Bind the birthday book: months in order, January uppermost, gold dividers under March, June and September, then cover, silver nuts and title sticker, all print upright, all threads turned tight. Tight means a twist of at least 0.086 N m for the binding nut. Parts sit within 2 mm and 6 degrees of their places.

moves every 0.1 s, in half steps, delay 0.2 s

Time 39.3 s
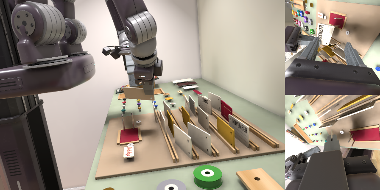C513 R501539425501581559477558422002e472430397 L489532446505571429495571570070e462427493

R490496542514476486500 L497514487
R491496533514480489500 L498512488
R492496522509488493500 L498508491
R494498512505494496500 L501504494
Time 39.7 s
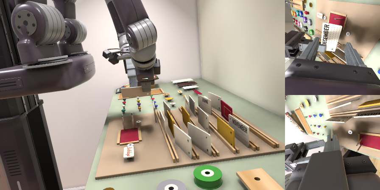C513 R499539434497573568499568427002e473433399 L489535444505571429495571570070e463429491

L499500498
hold
hold
hold
L501506494
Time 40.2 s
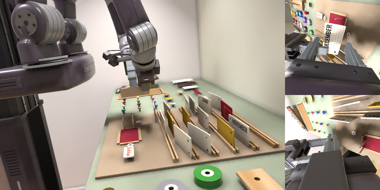C513 R498538436495571571504571429002e473434399 L489536443505571429495571570070e464430490

L501512489500498500500
L500514484
L500516484
R498498501 L500514487
